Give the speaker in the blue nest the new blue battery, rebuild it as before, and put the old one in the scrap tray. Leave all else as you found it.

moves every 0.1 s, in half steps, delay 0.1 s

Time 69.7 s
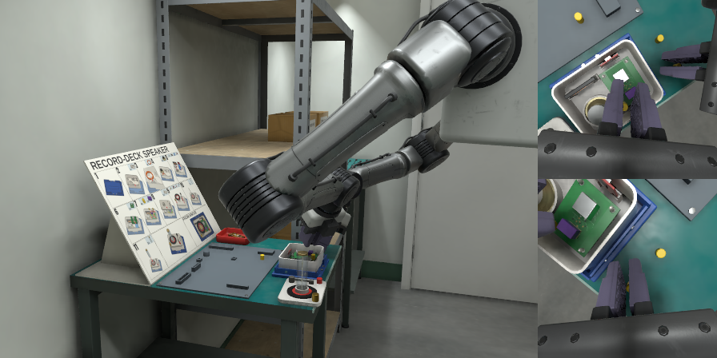C510 R532591533461588475446500584008e617535589 L521580517477583552591499541012e492529421

R483436455 L412500545514574501500e443406503
R482460441 L423510539514566501500e455416523
R481490439 L437520529513554501500e464422544
R487512450 L456530519508536501500e475438553
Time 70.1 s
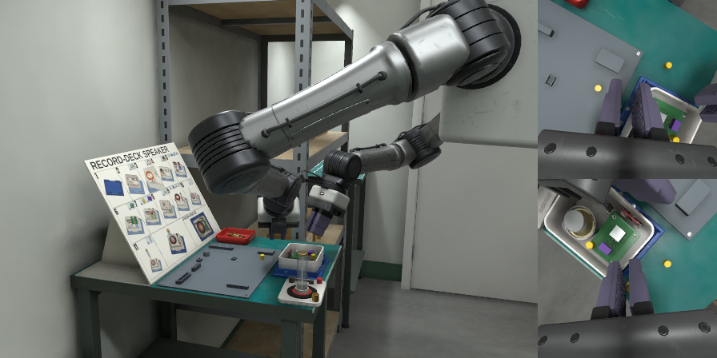C510 R528580525461588475446500584008e610534587 L505581526503577564600499496016e484515423

R493528474 L472538511506518502500
R498530493 L492536503
R503516499 L502520501
L503506499
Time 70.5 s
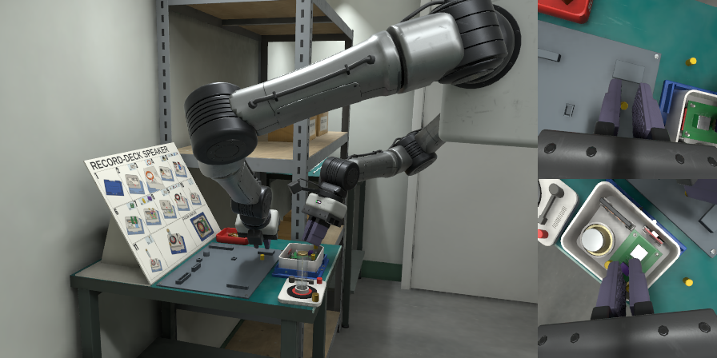C510 R526584518461588475446500584008e607537582 L498588528514574566598500479016e481508431

L498500499
hold
R500504500 L500504500
R500512500 L500510500
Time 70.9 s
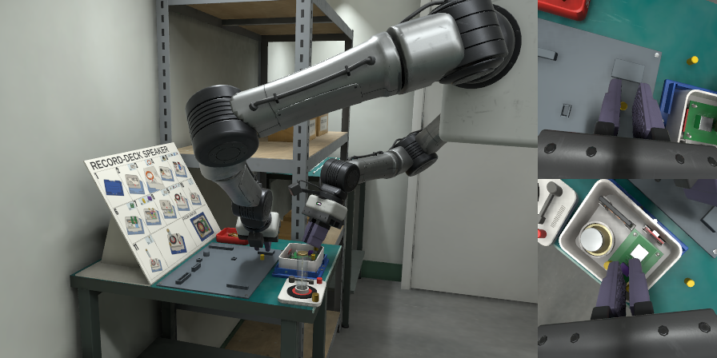C510 R526585518461588475446500584008e607538582 L498589528514574566598500479016e481508431

R500514500 L498514499
L500516500
L500512500
hold
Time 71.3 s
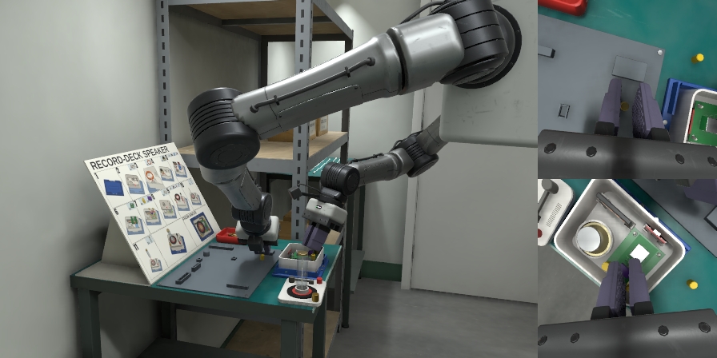C510 R527587518461588475446500584008e607538581 L498592528514574565598500479016e482510432

hold
L500500500500500500484
hold
hold
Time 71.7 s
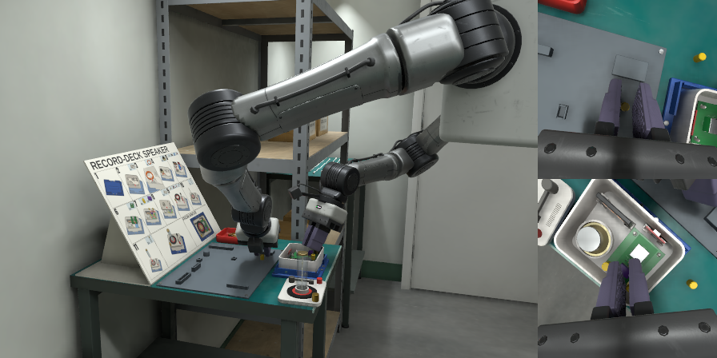C510 R527587518461588475446500584008e607538581 L498592528514574566598500479013e482510432

hold
hold
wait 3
R500506500
R500512500
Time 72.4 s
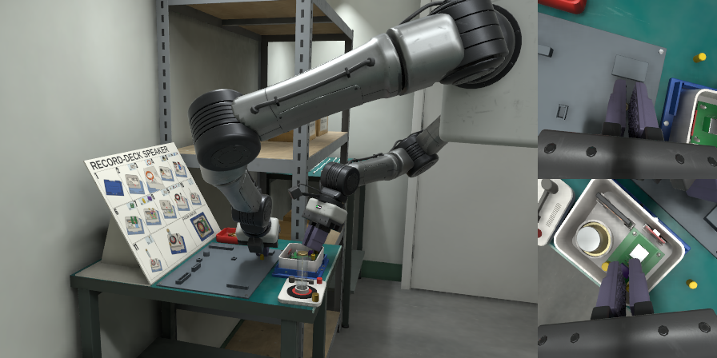C510 R526587518461588475446500584008e607538581 L498592528514574566598500479008e482510432

R500514500
R500516500
R500518500
hold
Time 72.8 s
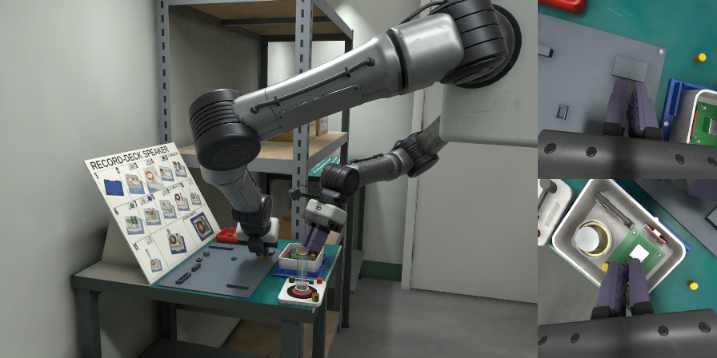C510 R526588518461588474446500584008e607539581 L498592528514574566598500479008e482510432

hold
R500512500
R500506500
R500500500
R500496500
R500494500
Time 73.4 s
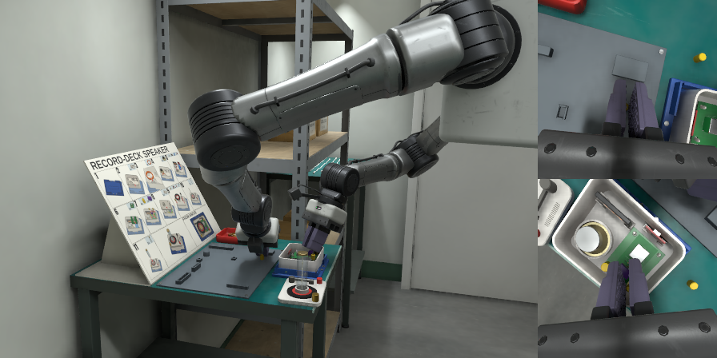C510 R526588518461588475446500584008e607539581 L498592528514574566598500479008e482510432

hold
hold
R500494500500500500510
R500494500500500500504
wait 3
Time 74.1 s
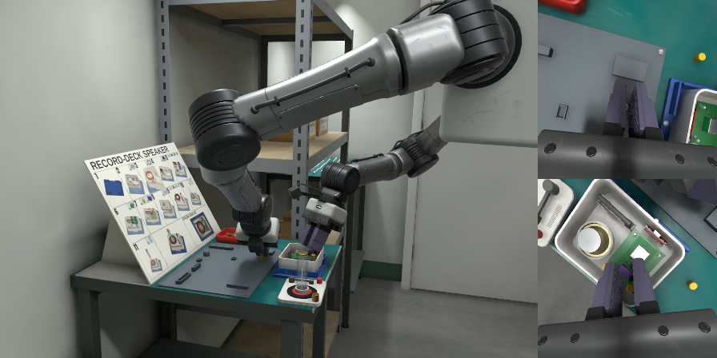C510 R526586518460588475446500584017e607538581 L498592528514574566598500479008e482510432

hold
R500494500 L502492501
R500480500 L500474500
R495470513497498503500 L506454496
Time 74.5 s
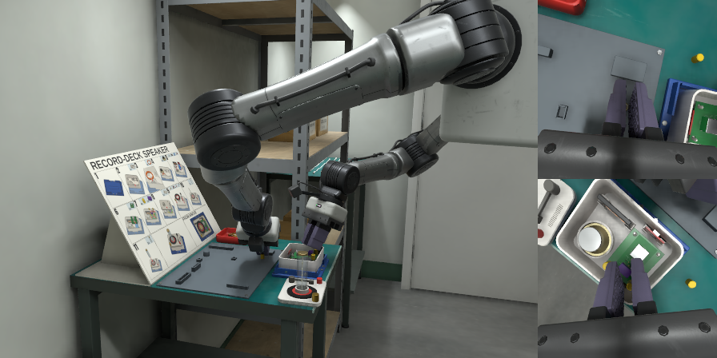C510 R526585518460588475446500584012e607538582 L498591528514574566598500479008e482510432

R489466534493494506500 L521438489
R483476555491490512504 L543446478
R479494571490486515500 L564470467
R479516569490486515500 L573492462
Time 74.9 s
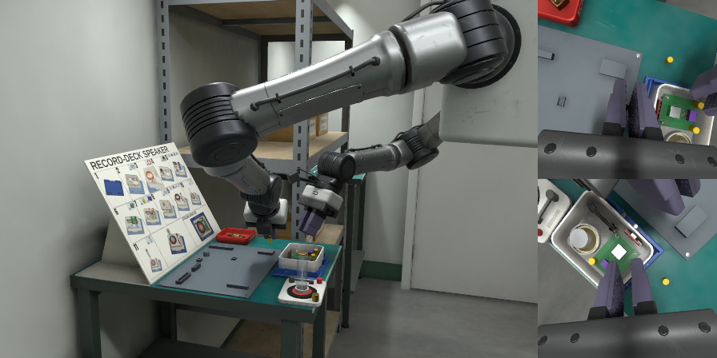C510 R523580526457584468441500581012e609534587 L505579525514574565598500479008e481507425

R484534552491490512500 L565506465
R490544531495494507500 L544518474
R496544511 L520528486
R499532502 L506526496
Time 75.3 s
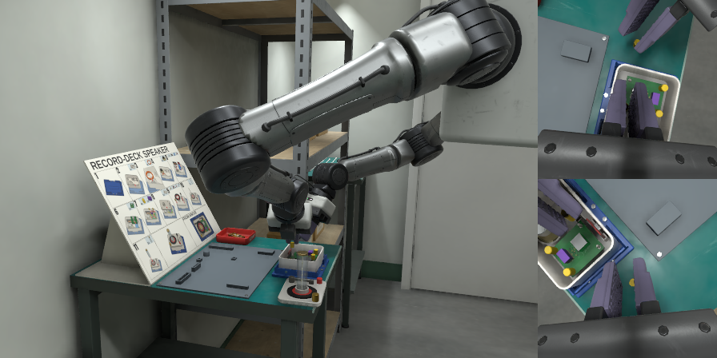C510 R521587536453579461436500577016e613532590 L517581518514574565598500479008e485515417

hold
R500502500
hold
L500500500
R500504500 L500506500
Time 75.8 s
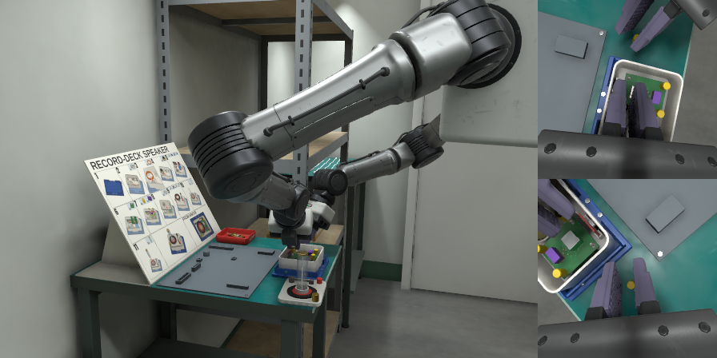C510 R520590536453579461436500577016e613533589 L517584518514574566598500479008e486517417

R500510500 L499514502
R500516500 L499514502
R500516500
R500512500
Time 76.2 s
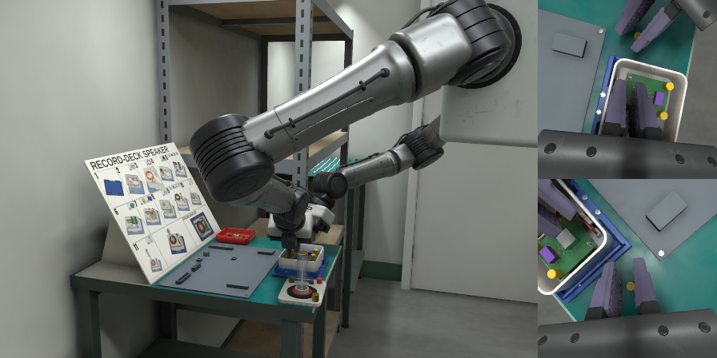C510 R520593536453579461436500577016e613534588 L517586518514574566598500479008e486519417

hold
hold
R500500500500500500484
hold
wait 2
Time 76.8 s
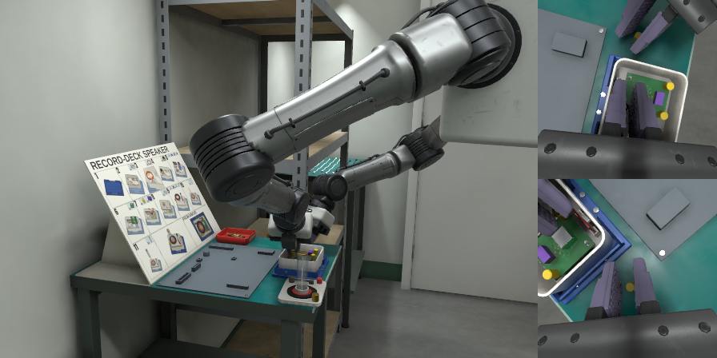C510 R520593536453579461436500577016e613535588 L517586518514574566598500479008e486519417

hold
hold
hold
hold
L500506500
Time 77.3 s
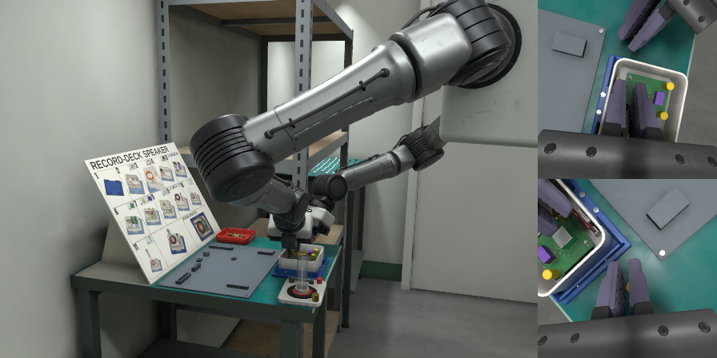C510 R520593536453579461436500577008e613535588 L517586518514574566598500479008e486519417

L500512500
L500514500
L500518500
hold
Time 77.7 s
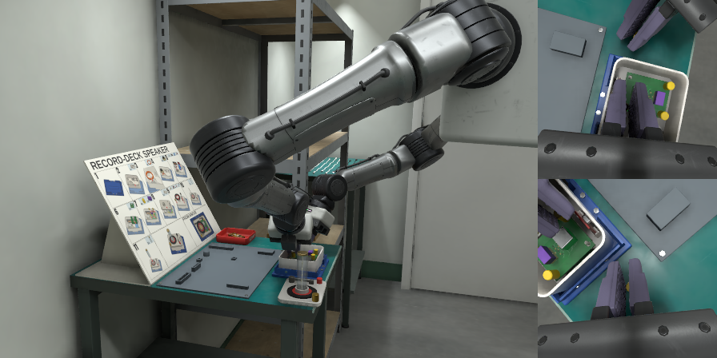C510 R520593536453579461436500577008e613535588 L517587518515574566598500479008e486519417

L500518500
hold
hold
L500512500
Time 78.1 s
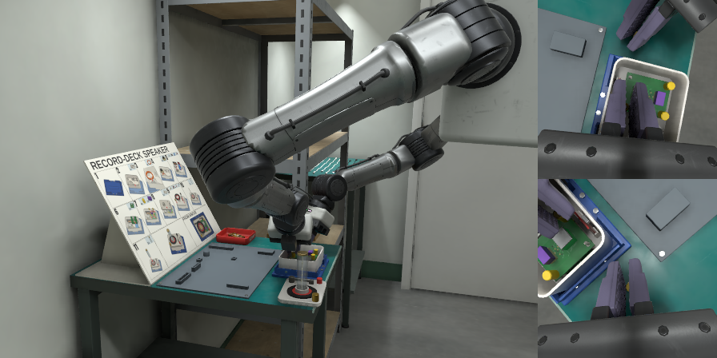C510 R520593536453579461436500577008e613535588 L517587518515574566598500479008e486519417

L500506500
L500502500
L500496500e496492505
hold
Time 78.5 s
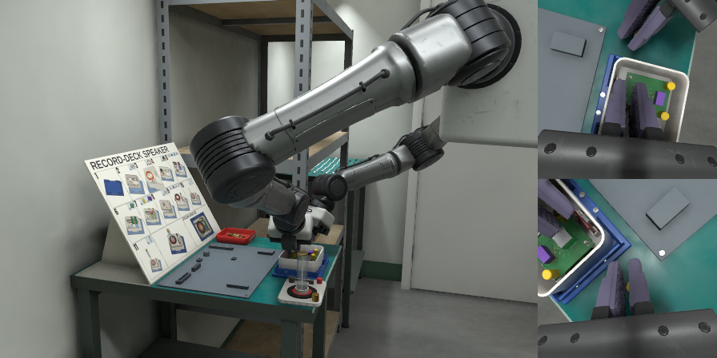C510 R520593536453579461436500577008e613535588 L517587518514574566598500479008e486519417

hold
L500496500500500500510
L500496500500500500504
hold
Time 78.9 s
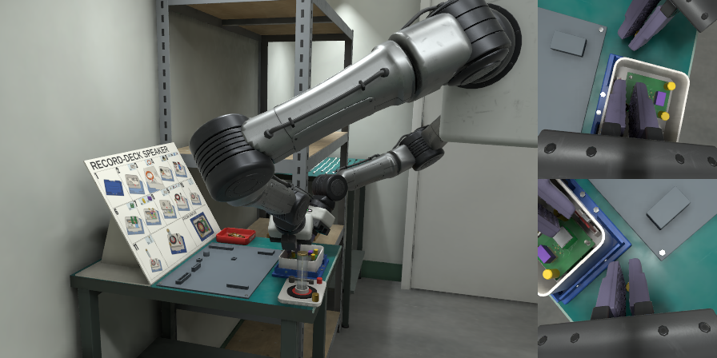C510 R521593536453579461436500577008e613535588 L517587518514574565598500479008e486518418

hold
hold
hold
R501496498 L501498498
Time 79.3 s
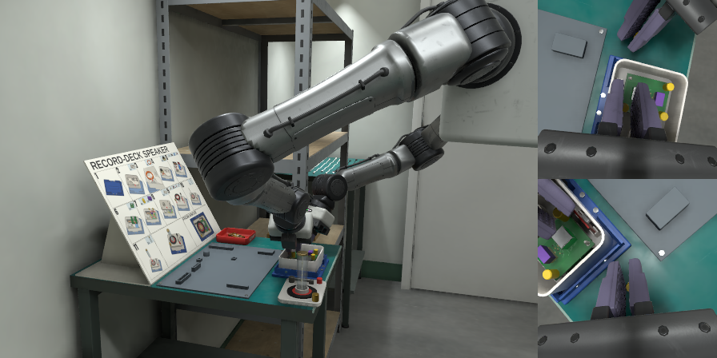C510 R520593536453579461436500577008e613535588 L517586518514574566598500479012e486518418

R500476500 L501482498
R499452497500498500500e495478517 L498462499
R492438476500480500500 L498434499500502500500
R489438451498460499500 L498418489500504500540
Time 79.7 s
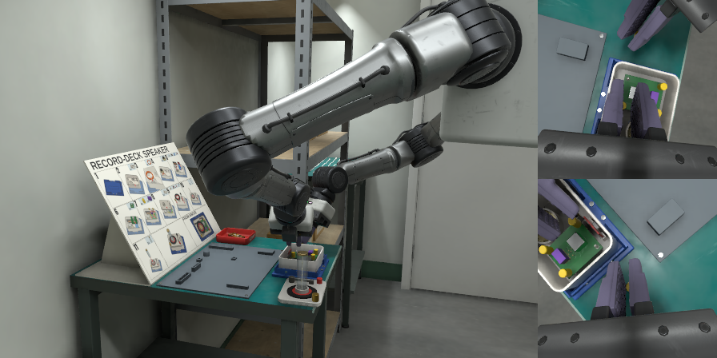C510 R520585534455579458431500573008e611530590 L517578518514574566598500479012e484514416

R485460430498448499500 L495436451500504500540
R486492426500444500500 L493468414500504500540
R493520446500462500500 L494492395500506500540
R498532478500484500500 L495500393500506500540
